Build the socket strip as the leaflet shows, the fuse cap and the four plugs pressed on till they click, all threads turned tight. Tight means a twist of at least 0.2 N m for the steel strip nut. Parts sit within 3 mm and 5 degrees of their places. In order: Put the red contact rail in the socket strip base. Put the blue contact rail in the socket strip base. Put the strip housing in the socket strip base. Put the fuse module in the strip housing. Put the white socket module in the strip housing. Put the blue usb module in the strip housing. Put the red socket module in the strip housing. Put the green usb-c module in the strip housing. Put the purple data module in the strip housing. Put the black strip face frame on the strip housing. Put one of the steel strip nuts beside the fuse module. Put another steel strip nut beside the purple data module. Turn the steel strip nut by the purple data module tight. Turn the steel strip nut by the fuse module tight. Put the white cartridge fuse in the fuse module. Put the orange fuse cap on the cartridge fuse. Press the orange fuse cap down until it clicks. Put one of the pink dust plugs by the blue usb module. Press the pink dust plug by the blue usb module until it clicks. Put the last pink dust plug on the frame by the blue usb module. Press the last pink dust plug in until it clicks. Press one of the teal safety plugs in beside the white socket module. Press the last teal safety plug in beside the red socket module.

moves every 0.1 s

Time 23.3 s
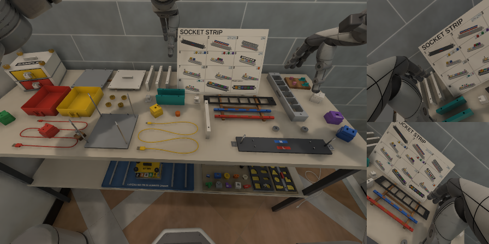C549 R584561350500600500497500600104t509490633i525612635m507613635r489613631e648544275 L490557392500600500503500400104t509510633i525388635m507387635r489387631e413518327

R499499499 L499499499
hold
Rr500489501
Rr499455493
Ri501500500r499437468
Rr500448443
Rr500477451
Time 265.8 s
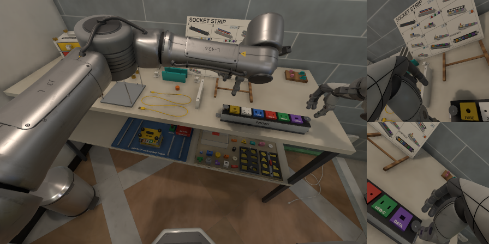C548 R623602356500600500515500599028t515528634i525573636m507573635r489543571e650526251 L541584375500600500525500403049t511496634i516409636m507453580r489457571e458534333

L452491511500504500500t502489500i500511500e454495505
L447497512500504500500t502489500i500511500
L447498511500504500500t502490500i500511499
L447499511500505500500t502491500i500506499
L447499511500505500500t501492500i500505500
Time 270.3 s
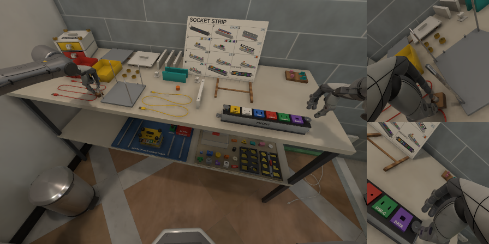C548 R623602356500600500515500599028t515528634i525573636m507573635r489543571e651525250 L388618412500600500478500403012t515470634i516430636m507453580r489457571e367552301

hold
L500499499500500500500
hold
Lt500498500i500503500
Lt501494500i500506500
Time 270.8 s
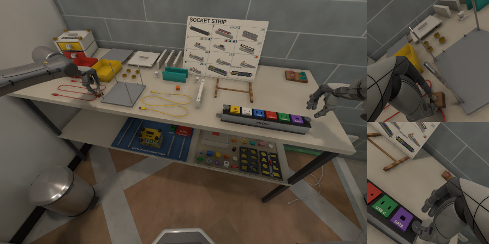C548 R623602356500600500515500599028t515528634i525573636m507573635r489543571e651525250 L388619412500600499478499402011t515469634i516431636m507453580r489457571e367552301

hold
Lt501495500i501506500
Lt501495500i501506500
Lt501496500i501506500
Lt501496500i501506500
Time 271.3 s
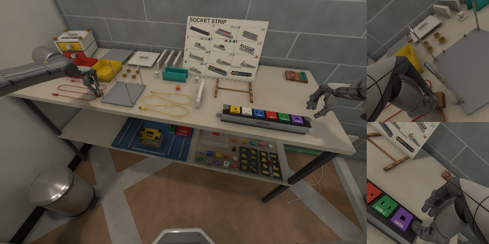C548 R623602356500600500515500599028t515528634i525573636m507573635r489543571e651525250 L388619412500600499478500402000t517462635i517439636m507453580r489457571e367552301

Lt500497499i500504498
Lt500493497i501508496m500500497r500500498
Lt501491497i502509496r500500497
L500497499t501490497m500500496r500500497
L500489499t500491497i501509497m500500497r500500497
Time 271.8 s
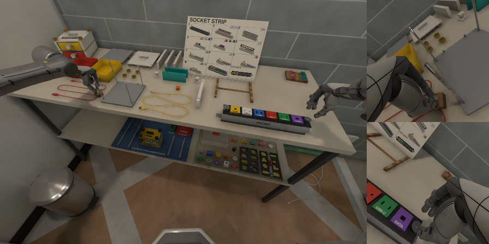C548 R623602356500600500515500599028t515528634i525573636m507573635r489543571e651525250 L388618412500600499478499402000t517460634i518440636m507453576r489456568e367552301

L500480499t501491498i501510497m500500497r500500497
L500476499t500492498m500500497r500500497
L500478499501500500500t501492498m500500497r500500497
L500487499t501491497m500500497r500499497
L500495499t500493497i501508497m500500497r500499497
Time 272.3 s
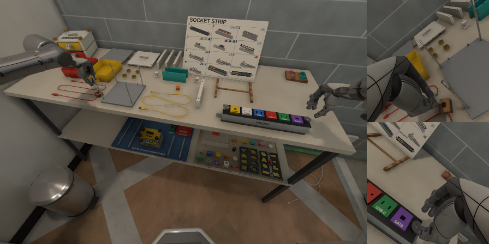C548 R623602356500600500515500599028t515528634i525573636m507573635r489543571e651525251 L388609412500600500478500402000t517460634i518441636m507453572r489456563e366548300

Lt500496498i501504498m500499497
Lt500496499i501504499m500499499r500499500
L500500499t500496499m500500501r500499501
L500505499t500496499m500501503r500500502
L500510499t500496499
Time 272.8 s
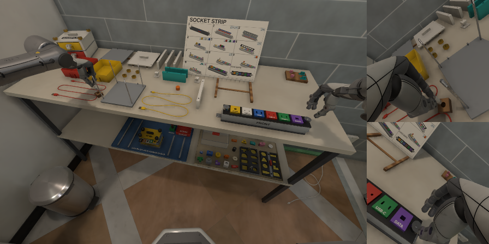C548 R623602356500600500515500599028t515528634i525573636m507573635r489543571e651525251 L388610412500600500478500402000t517461634i518440636m507453572r489455564e367548301

L499513499
L499512498
L499507498
L500501499
hold
hold
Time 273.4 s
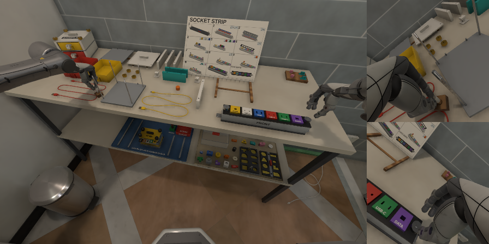C548 R623602356500600500515500599028t515528634i525573636m507573635r489543571e651525250 L388615412500600500478500402000t517461634i518441636m507453573r489455564e367551301

L500501499
L500504500
L499505500
L499505499
L500505498
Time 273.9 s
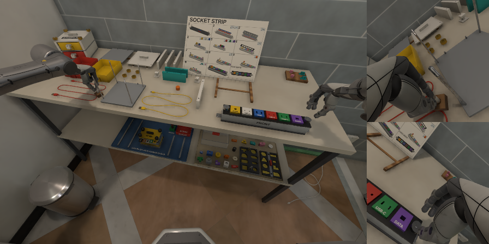C548 R623602356500600500515500599028t515528634i525573636m507573635r489543571e651525250 L388617412500600500478500402000t517461634i518441636m507453573r489455564e367552301

L500505498
hold
L500500499
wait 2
Lt500498499i500502499
Lt500499500i500501500
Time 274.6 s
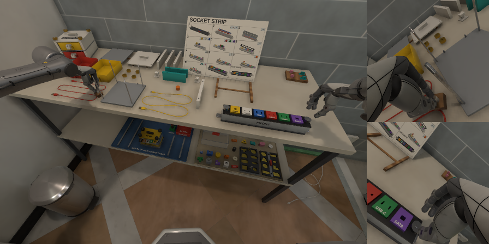C548 R623602356500600500515500599028t515528634i525573636m507573635r489543571e651525250 L388618412500600500478500402000t517461634i518441636m507453573r489455564e367553301

Lt500501500i500499500
hold
Lt500501500i500499500
Lt500501500i500498500
Lt499505500i499494500m500500501r500500501
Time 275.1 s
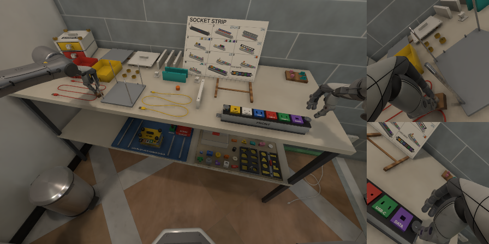C548 R623602356500600500515500599028t515528634i525573636m507573635r489543571e651525250 L388618412500600500478500402000t516462634i518439636m507453573r489455564e367553301

Lt499508500i499490500m500500502r500501504
Lm500500502r500501505
Lt499503500m500500502r500501505
Lm500500502
Li499500499m500500502r500500502
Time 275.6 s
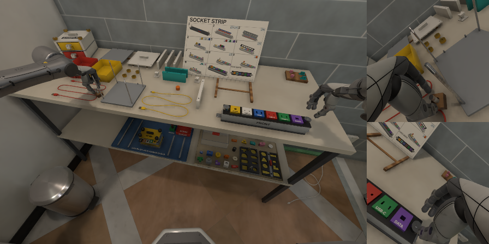C548 R623602356500600500515500599028t515528634i525573636m507573635r489543571e651525250 L388618412500600500478500402013t515470634i517429636m507453576r489457570e367553301

Lm500500502
Lm500500502
L501499498m500500502
L503499497m500500502
L502499497500501501500
L501499498
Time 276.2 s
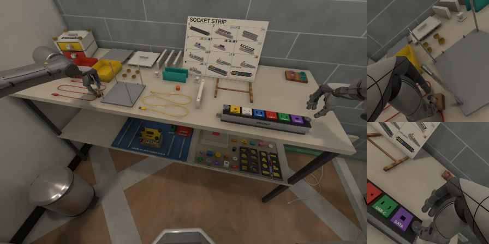C548 R623602356500600500515500599028t515528634i525573636m507573635r489543571e651525250 L389618411500600500477500403013t515470634i516429635m507453579r489456571e367553301

L500499499500500500500m499500501
hold
hold
Lt500496500i500502500
Lt501495500i501504500
Lt501495500
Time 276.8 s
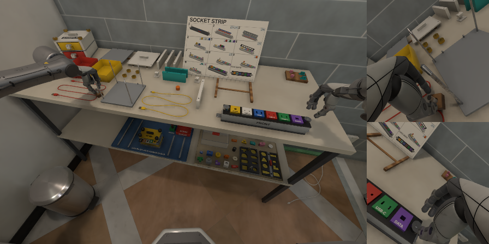C548 R623602356500600500515500599028t515528634i525573636m507573635r489543571e651525250 L389618411500600500477500403009t516467634i517431635m506453580r489456571e367553301

Lt501495500i500504500
Lt501496500i500504500
Lt501496500i500504500
Lt500496500i500504500
Lt500496500i500504500
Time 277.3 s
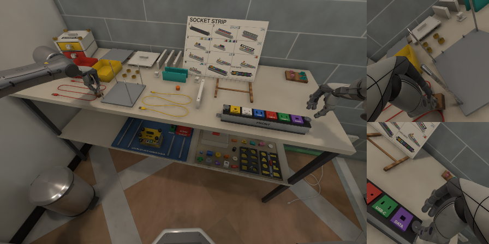C548 R623602356500600500515500599028t515528634i525573636m507573635r489543571e651525250 L389618411500600500477500403000t517461634i517436635m506453580r489456571e367553301

Lt500499500i500501500
Lt500495498i501505498m500500499r500500499
Lt501490496i502509496m501500496r500500497
Lt501490497
L500494498t501490497i501509497m500500497r500500497
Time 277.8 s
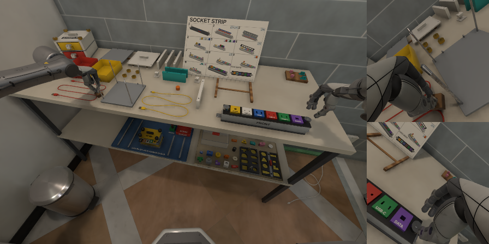C548 R623602356500600500515500599028t515528634i525573636m507573635r489543571e651525250 L389618411500600500477500403000t517459634i518438635m507453577r489456569e367553301

L500484498t501491497m500500497r500500497
L500477499t500491497m500500497r500500497e501487502
L500476499t501491497m500500497r500500497
L500482499t500491497m500500497r500499497
L500492499
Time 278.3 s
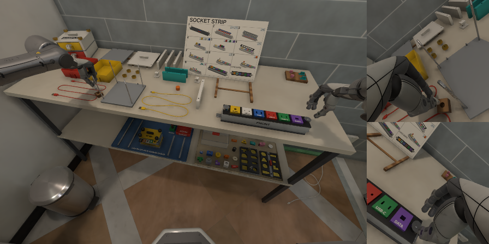C548 R623602356500600500515500599028t515528634i525573636m507573635r489543571e651526251 L389609411500600500477500403000t517459634i517438635m507453573r489456564e366548300

Lt500491497m500500497r500499497
hold
Lt500491497m500500497r500499498
L500493498t500491497m500499498
L500483498t500491497m500499498r499498499
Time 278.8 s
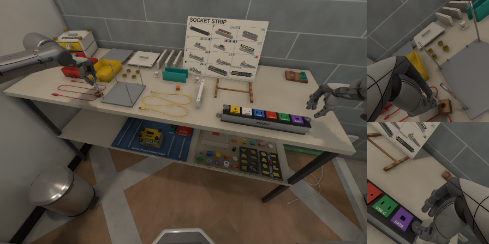C548 R623602356500600500515500599028t515528634i525573636m507573635r489543571e651525250 L389607411500600500477500403000t517459634i517438635m507452568r489454561e366547300

L499473499t500491497
L499467499t500491497
L500463499t500491497
L500462499t500491497
L502462499t500491497
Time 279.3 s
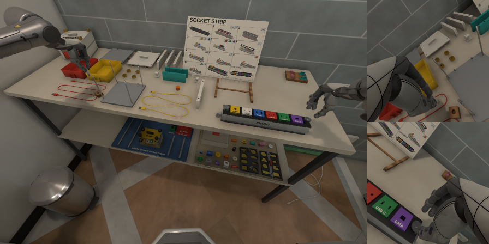C548 R623602356500600500515500599028t515528634i525573636m507573635r489543571e651526251 L389588411500600500477500403000t517459634i517438635m507451568r488453560e366540300

L505462497t500491497e505482504
L516468494t500491497
L532480491t500491497
L545491488t500491497
L550496487t500491497
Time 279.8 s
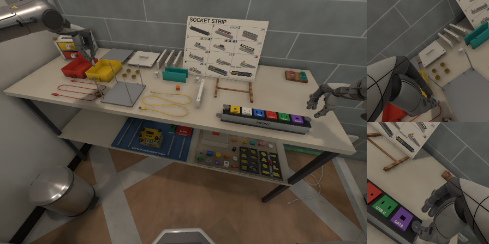C548 R623602356501600500515500599028t515528634i525573636m507573635r489543571e651525251 L405576407499600500478500403000t517459634i517438635m507451568r488453560e367533300

L551499487t500491497e507497507
L551500487500500499500t500491497e508497508
L551499486t500491497
L551499486t500491497
L551500486t500491497
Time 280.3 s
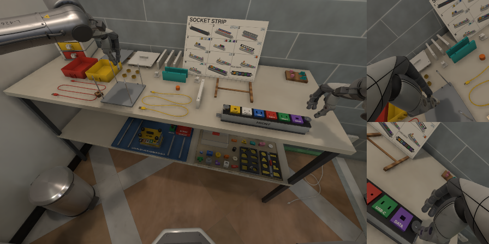C548 R623602356500600500515500599028t515528634i525573636m507573635r489543571e651525251 L434576401500600500478500402000t517459634i517438635m507451568r488453560e372532304

L550499486501500500500t500491497
L551499487t500491497e519500518
L551499487t500491497e522498519
L551499486t500491497e523500519
L550499486500500499500t500491497e526501520
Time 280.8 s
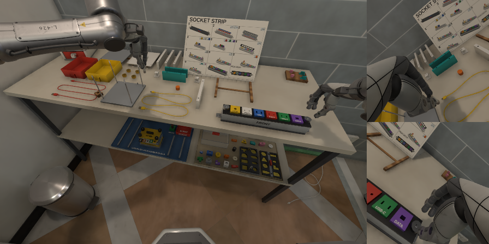C548 R623602356500600500515500599028t515528634i525573636m507573635r489543571e650525250 L462576394500600502478502402000t517459634i517438635m507451568r488453560e382531314

L550499487t500491497e528501520
L550500486t500491497e532501521
L550499486t500491497e534500520
L550499486t500491497e536500519
L550499487501500499500t500491497e538501518
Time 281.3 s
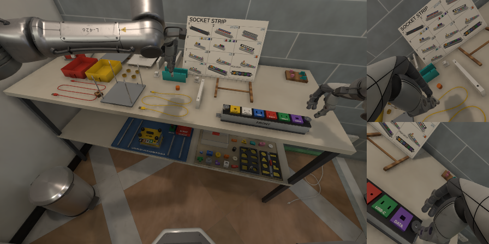C548 R623602356500600500515500599028t515528634i525573636m507573635r489543571e650525250 L490576387500600502478502402000t517459634i517438635m507451568r488453560e399531325

L550499487t500491497e539500516
L550499486t500491497e543499515
L550499486501500500500t500491497e544499513
L550499486t500491497e546499511
L550499486t500491497e546499508
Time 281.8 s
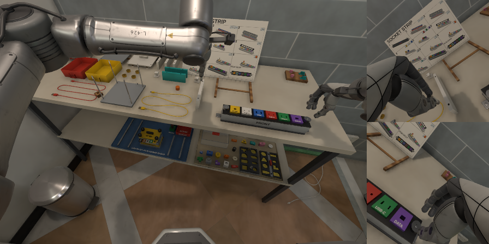C548 R623602356500600500515500599028t515528634i525573636m507573635r489543571e650525250 L519576380500600503478503402000t517459634i517438635m507451568r488453560e422530332

L550498486t500491497
L550499487t500491497
L550499487t500491497
L550499486501500499500t500491497
L543505488t500491497e542501496
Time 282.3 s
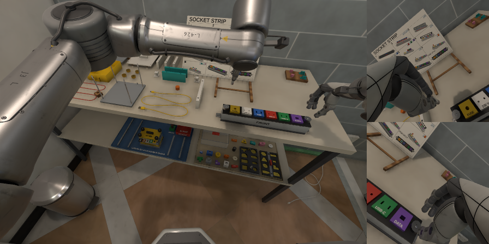C548 R623602356501600500515500599028t515528634i525573636m507573635r489543571e650525250 L547576373500600503478503402000t517459634i517438635m507451568r488453560e449530333

L531515490t500491497
L518522494t500491497
L507526497501501499500t500491497
L500526499t500491497
L498526499t500491497
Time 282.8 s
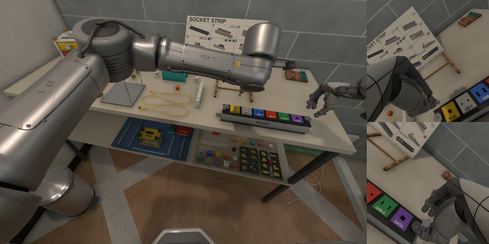C548 R622602356500600500515500599028t515528634i525573636m507573635r489543571e650525250 L554589372501600504478504403000t517459634i517438635m507451568r488453560e458536333

L499526498500500500500t500491497
L499526498t500491497
L499524499t499491497e503514500
L499521500t499491497e503511500
L499514499t499491497
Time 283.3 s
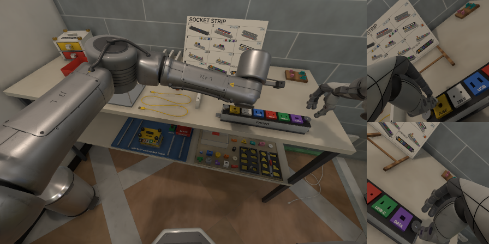C548 R623602356500600500515500599028t515528634i525573636m507573635r489543571e650525250 L554603372500600504478504403000t517459634i517438635m507451568r488453560e459544333

Lt499491497
L498501498t499491497
Lt499491497
Lt499491497
Lt499491497
Lt499491497
L499498500t499491497
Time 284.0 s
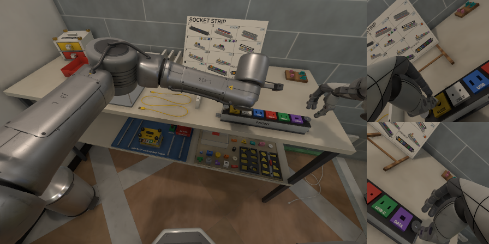C548 R623602356500600500515500599028t515528634i525573636m507573635r489543571e650525251 L554604372500600504478504403000t517459634i517438635m507451568r488453560e459546333

Lt499491497
Lt499491497
Lt499491497
Lt499491497
L498499498t499491497
L498500497t499491497
L498501497t499491497
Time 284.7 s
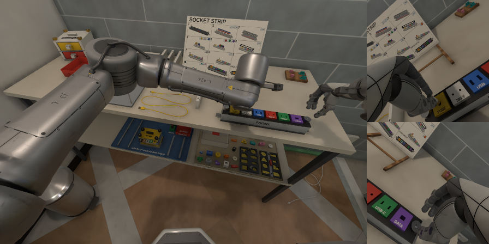C548 R623602356500600500515500599028t515528634i525573636m507573635r489543571e650525251 L554604371501600504478504403000t517459634i517438635m507451568r488453560e458546334

Lt499491497
Lt499491497
L499499499t499491497
Lt499491497
L499500498t499491497
L499503498t499491497
L499505499t499491497
